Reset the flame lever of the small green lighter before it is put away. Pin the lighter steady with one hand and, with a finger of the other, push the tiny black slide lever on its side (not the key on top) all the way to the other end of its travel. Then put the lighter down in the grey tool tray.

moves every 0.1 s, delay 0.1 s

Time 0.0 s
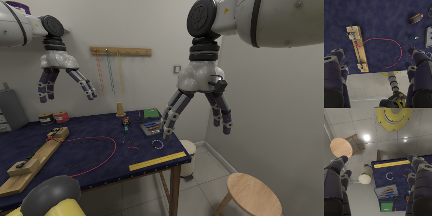C522 R531557342500600500402500483202t529383735i529616735m471616735r471384735e601483247 L367544408500600500598500517202t529617735i529383735m471383735r471617735e330485299

hold
Rt500512505i500494503m500494503r500506503
Rt500558516i500470511m500470511r500530511
Rt500609511i500435516m500435516r500565516
Rt500641483i500421512m500421512r500579512
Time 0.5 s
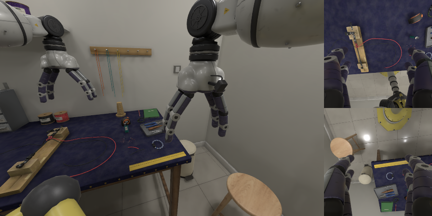C522 R531557342500600500402500483154t529420747i529600742m471600742r471400742e601483247 L367544408500600500598500517202t529617735i529383735m471383735r471617735e330485299

Rt500619462i500429504m500429504r500571504
Rt500566468i500458499m500458499r500542499
Rt500531480i500487499m500488499r500512499
Rt498523484i500478497m500501499r500499499
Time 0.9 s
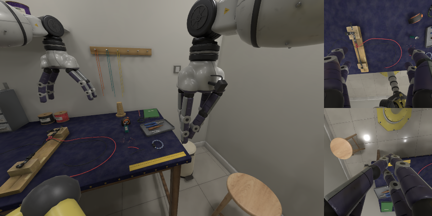C522 R531557342500600500401500483000t529533732i529550753m471522750r471478750e601483247 L367544408500600500598500517202t529617735i529383735m471383735r471617735e330485299

Rt492509492i500462485m500486486r500514486
Rt480483502i500460458m500488459r500512459
Rt474465505i500469431m500492433r500508433
Rt478463505i500471434m500507439r500493439
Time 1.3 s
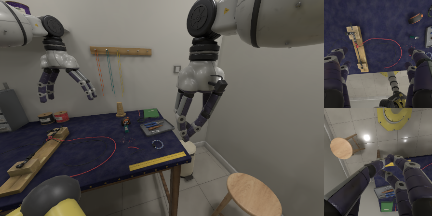C522 R531557342500600500402500483000t516528731i529540736m471510725r471490725e601483247 L367544408500600500598500517202t529617735i529383735m471383735r471617735e330485299

Rt492485499i500493461m500505466r500495466
Rt496494498i500506492m500505486r500495486
Rt498499499i500504495m500503495r500497495
Rt499498500i500502494 Lt500499500i500501500m500501500r500499500
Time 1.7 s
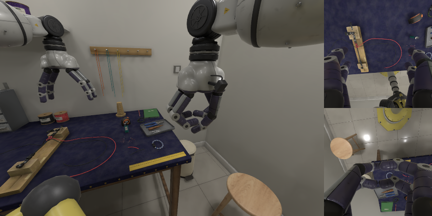C522 R531557342500600500402500483000t501499733i529519681m471516676r471484676e601483247 L367544408500600500598500517202t529617735i529383735m471383735r471617735e330485299

Rt500502499i500500494 L503502501500495500500t500488500i500512500m500512500r500488500
Ri500499497 L507505504500487499500
L513509506499478499500t500490500i500511500m500511500r500489500
Rt500501500 L517512508499471499500t500494500i500511500m500511500r500489500e506498510
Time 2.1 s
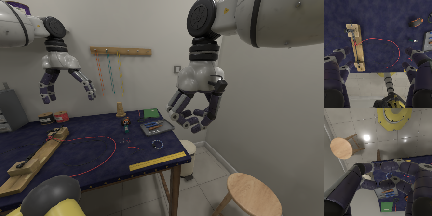C522 R531557342500600500402500483000t500500733i529519674m471518673r471482673e601483247 L369545409501600500596500529185t529605735i529395735m471395735r471605735e331484299

L520514509499466499500t500495500i500511500m500511500r500489500e504501512
Rt500501501i500499499 L519516510499465498500t500494500i500511500m500511500r500489500e500506513
Rt500499502 L521515510499464497500t500493500i500511500m500511500r500489500e503503511
L521515510500463497500t500492500i500511500m500511500r500489500e500506512
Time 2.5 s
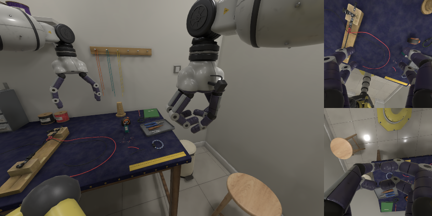C522 R531557342500600500402500483000t500501733i529518673m471518673r471482673e601483247 L377551413502600498569500572164t529598735i529408735m471408735r471592735e334483304

L521515510500464498500t500492500i500511500m500511500r500489500e496510513
L521515510500464498500t500492500i500511500m500511500r500489500e498507512
L521516510500464497500t500491500i500511500m500511500r500489500e499506511
L522515510500464497500t500491500i500511500m500511500r500489500e501503508
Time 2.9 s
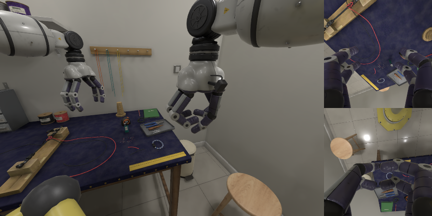C522 R531557341500600500402500483000t500500735i529518673m471518673r471482673e601483247 L386557417504600499521500598140t529587735i529422735m471422735r471578735e336484309

L521516510501464497500t500491500i500511500m500511500r500488500e499505508
L521515510501464497500t500491500i500512500m500512500r500488500e501502506
L521515509502465497500t500490500i500512500m500512500r500488500e500504505
L523515509502464497500t500490500i500512500m500512500r500488500e500504506
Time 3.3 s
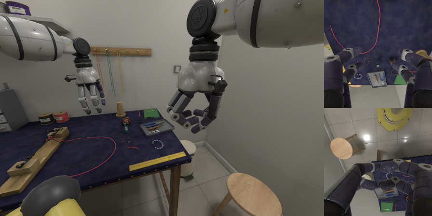C522 R531557342500600500402500483000t500500735i529518673m471518673r471482673e601483247 L396565422506600503461500592111t529574735i529437735m471437735r471562735e338484313

L523516510503464498500t500490500i500512500m500512500r500488500e499506508
L523516510503464498500t500489500i500512500m500512500r500488500e504500507
L522516510502464497500t500488500i500512500m500512500r500488500e506499508
L523515510502464497500t500488500i500513500m500513500r500488500e505502511
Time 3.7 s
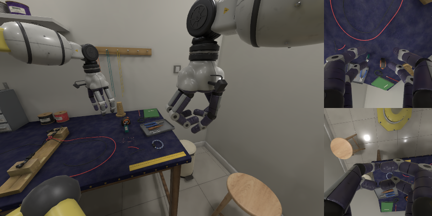C522 R531557341500600500402500483000t500500735i529518673m471518673r471482673e601483247 L404571425505600508423498564086t529562735i529450735m471450735r471550735e340484316

L524517511502464498500t500488500i500512500m500511500r500489500e507503514
L526519512503464498500t500487500i500506500m500506500r500494500e511502517
L530521513503466498500t500487500i500504500m500504500r500496500e514503522
L534524515503468498500t500498499i500503499m500503499r500497499e521501525
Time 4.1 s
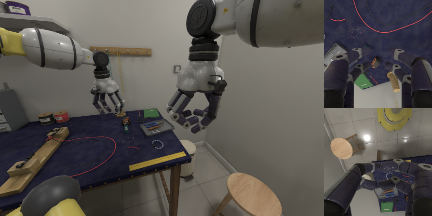C522 R531557342500600500402500483000t500500735i529518673m471518673r471482673e601483247 L416579431500599513400499510056t529543735i529462735m471462735r471538735e348483325

L533526516502473499500t500493498i500513497m500513497r500487497e524502527
L529522514502480499500t500498500i500501500m500501500r500499500e520505525
L523517511502485499500t500490499i500509498m500509498r500491498e516503519
L517513508502489498500t500498501i500494502m500494502r500506502e515499512
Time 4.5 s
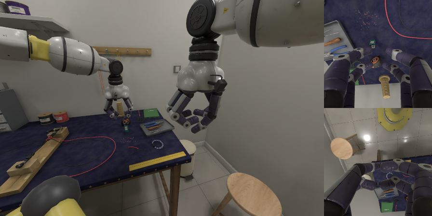C522 R531557341500600500402500483000t500500735i529518673m471518673r471482673e601483247 L427588436495599514402498478045t529539734i529468734m471468734r471532734e357483333

L511508505501494498500i500495501m500495501r500505501e509498505
L504503502501498499500e502500501
Le497501499
hold
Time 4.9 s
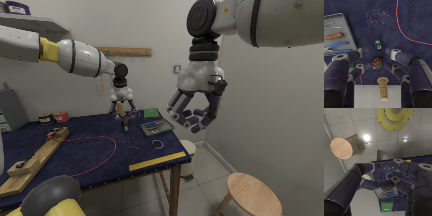C522 R531557342500600500402500483000t500500735i529518673m471518673r471482673e601483247 L431591438494599515405499470047t529536735i529464735m471464735r471536735e362482337

Lt500499500i500501500m500501500r500499500
L501507499t500495500i500505500m500505500r500495500
L502516499
L501526499t500495500i500505500m500505500r500495500
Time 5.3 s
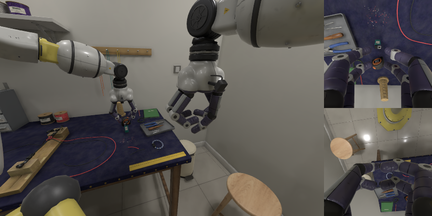C522 R531557342500600500402500483000t500500735i529518673m471518673r471482673e601483247 L431592438495599515405500470042t529533735i529466735m471466735r471534735e361483337

L500530500t500495500i500505500m500505500r500495500
L500529500t500496498i500506498m500506498r500494498
L501526500t500488496i500517494m500517494r500483494
L500520500t500496499i500506498m500506498r500494498
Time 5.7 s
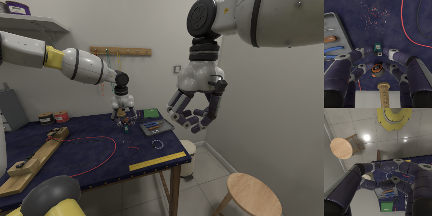C522 R531557341500600500402500483000t500500735i529518673m471518673r471482673e601483247 L432604438495599515405499470029t529527733i529473734m471473734r471527733e362485340

L499516500t500493498i500510497m500510497r500490497
L499511500m500504499r500496499
Lt500495499i500507499m500503500r500497500
Lt500497500i500503500m500497502r500503502
